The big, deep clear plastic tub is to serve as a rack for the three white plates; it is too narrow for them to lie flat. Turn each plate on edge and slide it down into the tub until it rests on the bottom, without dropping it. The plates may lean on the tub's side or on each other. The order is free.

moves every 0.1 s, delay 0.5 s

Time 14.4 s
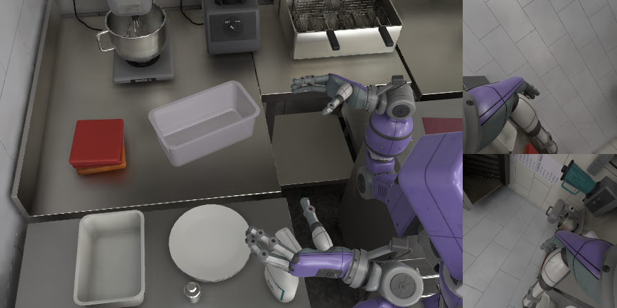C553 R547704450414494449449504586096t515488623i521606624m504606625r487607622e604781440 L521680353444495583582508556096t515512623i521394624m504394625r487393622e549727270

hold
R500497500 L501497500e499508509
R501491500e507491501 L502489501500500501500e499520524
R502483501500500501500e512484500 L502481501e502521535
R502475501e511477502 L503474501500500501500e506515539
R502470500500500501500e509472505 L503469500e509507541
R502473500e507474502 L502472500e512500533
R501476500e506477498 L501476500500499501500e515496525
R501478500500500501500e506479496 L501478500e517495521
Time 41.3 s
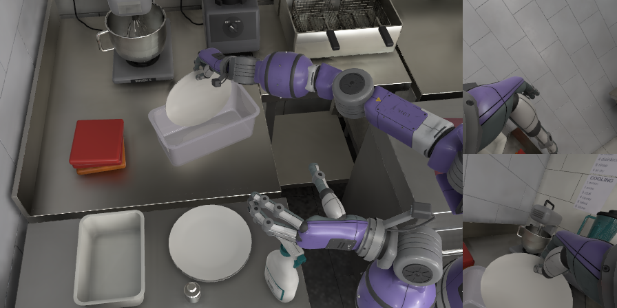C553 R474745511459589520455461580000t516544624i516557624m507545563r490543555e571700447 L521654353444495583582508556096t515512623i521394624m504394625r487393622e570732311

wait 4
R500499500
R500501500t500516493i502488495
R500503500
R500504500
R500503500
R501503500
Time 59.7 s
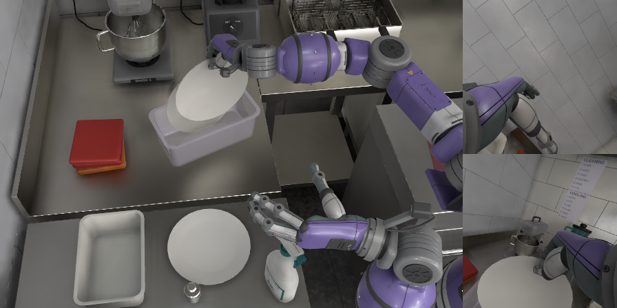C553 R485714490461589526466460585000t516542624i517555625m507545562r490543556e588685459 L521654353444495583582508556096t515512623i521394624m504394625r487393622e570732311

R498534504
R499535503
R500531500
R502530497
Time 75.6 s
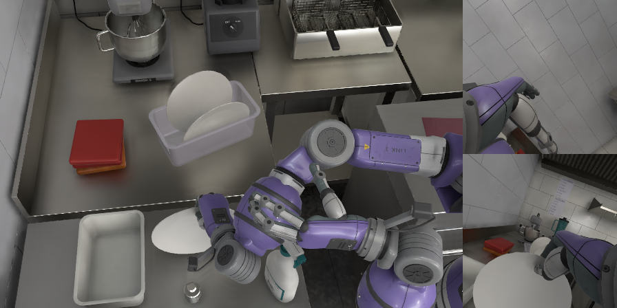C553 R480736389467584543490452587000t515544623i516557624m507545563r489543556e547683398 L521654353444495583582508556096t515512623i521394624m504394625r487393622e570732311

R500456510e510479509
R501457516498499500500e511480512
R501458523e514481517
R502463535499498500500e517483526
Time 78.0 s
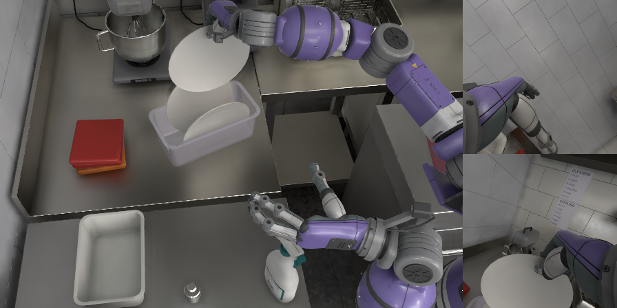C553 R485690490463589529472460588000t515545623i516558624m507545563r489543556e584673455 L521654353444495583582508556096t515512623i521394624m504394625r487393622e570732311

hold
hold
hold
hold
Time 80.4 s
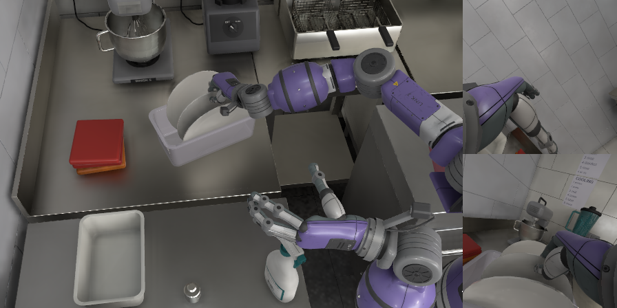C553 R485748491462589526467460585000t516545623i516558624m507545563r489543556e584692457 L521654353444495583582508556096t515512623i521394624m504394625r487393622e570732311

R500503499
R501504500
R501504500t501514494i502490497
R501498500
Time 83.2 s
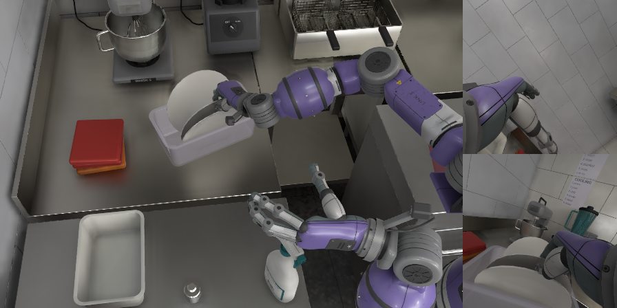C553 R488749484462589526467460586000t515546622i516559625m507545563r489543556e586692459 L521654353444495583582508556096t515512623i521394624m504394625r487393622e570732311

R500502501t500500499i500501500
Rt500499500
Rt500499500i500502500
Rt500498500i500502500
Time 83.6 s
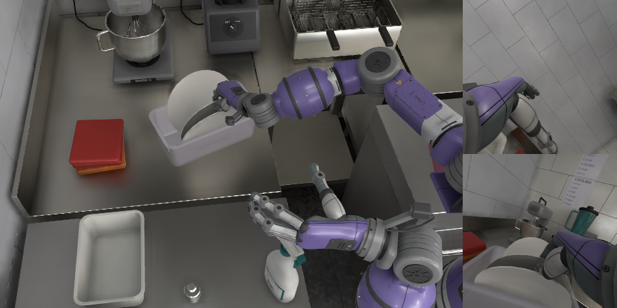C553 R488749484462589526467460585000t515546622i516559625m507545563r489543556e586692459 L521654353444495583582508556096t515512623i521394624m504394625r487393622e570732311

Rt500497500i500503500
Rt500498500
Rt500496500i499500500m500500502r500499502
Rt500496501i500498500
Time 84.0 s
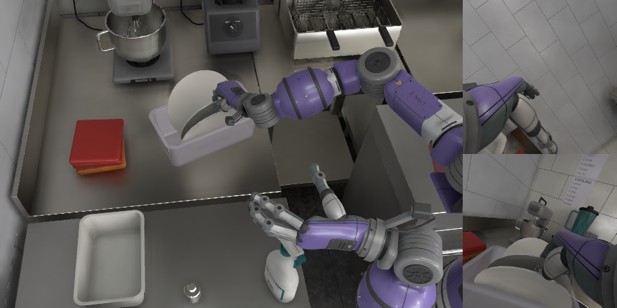C553 R488749484462589526467460585000t516544622i516560625m507545563r489543556e586693459 L521654353444495583582508556096t515512623i521394624m504394625r487393622e570732311

R499500501t500495501i500497500
R499500502
R499500502
R500495501
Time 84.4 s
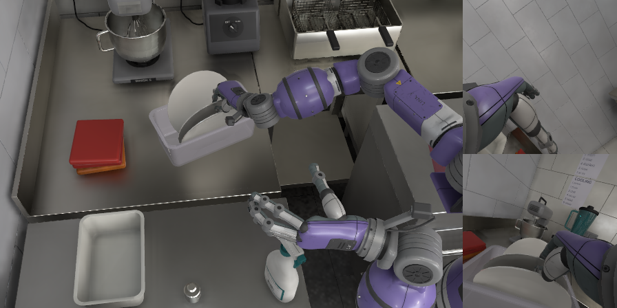C553 R488750484462589526467460586000t516542622i516563625m507545563r489543556e586693459 L521654353444495583582508556096t515512623i521394624m504394625r487393622e570732311

R500488500t500501500
R500479500
R500473500
R501467499m500499501
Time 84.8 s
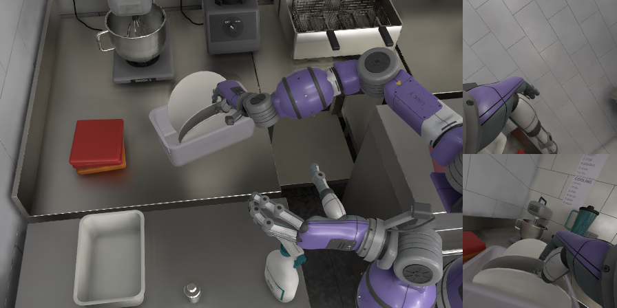C553 R488750485462589526467460586000t515538623i516561625m507545564r489542558e586693459 L521654353444495583582508556096t515512623i521394624m504394625r487393622e570732311

R503461497t500496500i500501500m500500502r500499504
R509463491t500495501m500498505r501499505
R518469482t500495501m500498505r501499505
R525476476t500496501m500499505r500499504
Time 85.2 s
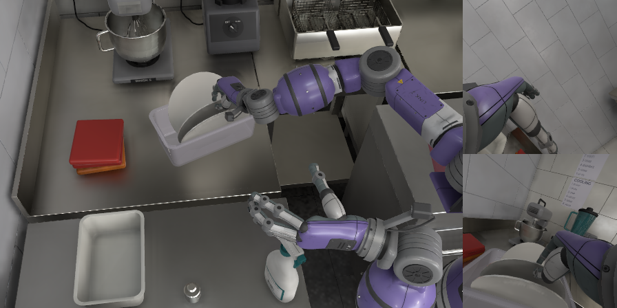C553 R488745485462589526467460585001t515537623i516561625m507545564r489542558e587692459 L521654353444495583582508556096t515512623i521394624m504394625r487393622e570732311

R527481474i500501500m500499503r500499503
R523486477m500500502
R517490483m500500502r500500501
R510495490r500500501
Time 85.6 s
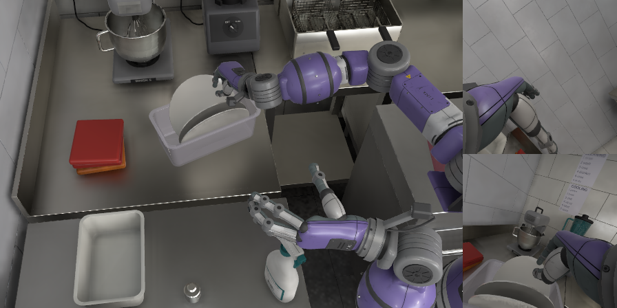C553 R490730483462589526467460586003t515535624i516562625m507544567r490541561e591689461 L521654353444495583582508556096t515512623i521394624m504394625r487393622e570732311

Rm500501502
R501500499
hold
hold
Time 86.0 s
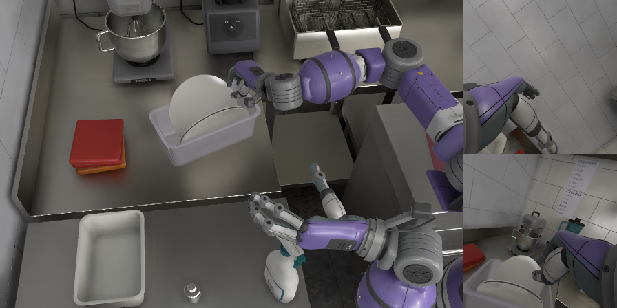C553 R500721473461588526467460585006t515531625i516563625m507542572r490540565e599690464 L521654353444495583582508556096t515512623i521394624m504394625r487393622e570732311

hold
hold
hold
hold
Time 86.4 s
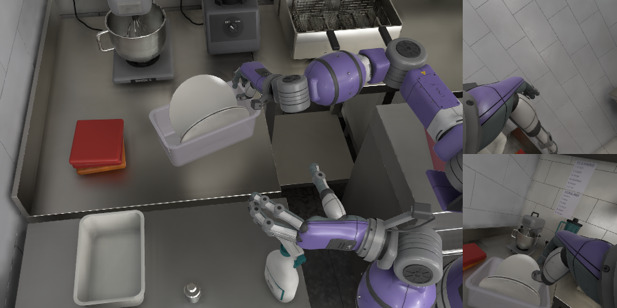C553 R503720471462589526467460586007t515531625i516563625m507543574r490540566e600690465 L521654353444495583582508556096t515512623i521394624m504394625r487393622e570732311

hold
hold
hold
hold
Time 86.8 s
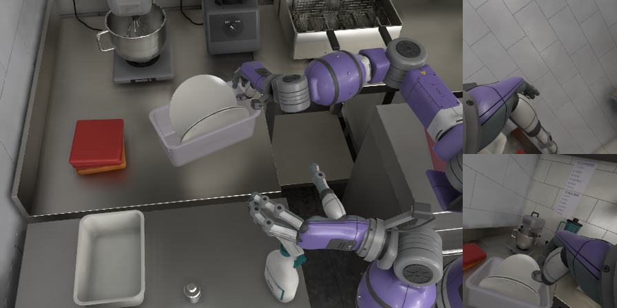C553 R503720470462589526467460586007t515531625i516563625m507543574r490540566e600690465 L521654353444495583582508556096t515512623i521394624m504394625r487393622e570732311

hold
hold
hold
hold
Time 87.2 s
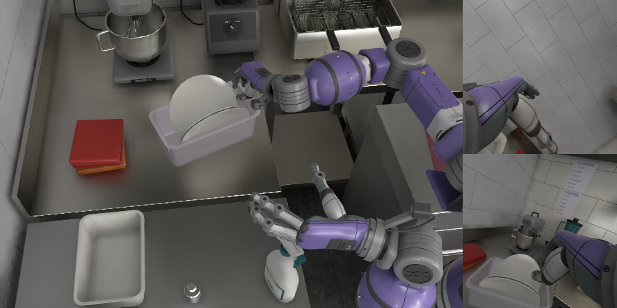C553 R503720470462589526467460586007t515531625i516563625m507543574r490540566e600690465 L521654353444495583582508556096t515512623i521394624m504394625r487393622e570732311

done
